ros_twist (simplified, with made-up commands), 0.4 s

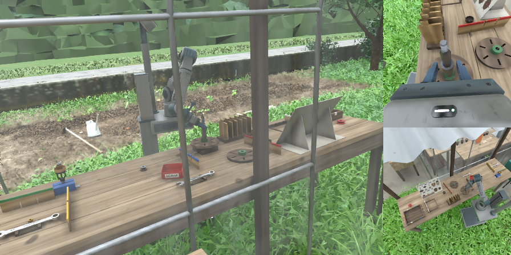R 160 -392 958, 74 19 -65, 24 -97 -1, 46. Base. Camera -288 -1989 1464, 22 93 -29, 96 -25 -9

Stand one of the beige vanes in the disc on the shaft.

twist: {linear: {x: -0.059, y: -0.016, z: 0.078}, angular: {x: 0.00, y: 0.00, z: 0.00}}
gripper: {position: 0.046}
cmd_vel: {linear: {x: 0.000, y: 0.000}, angular: {z: 0.000}}
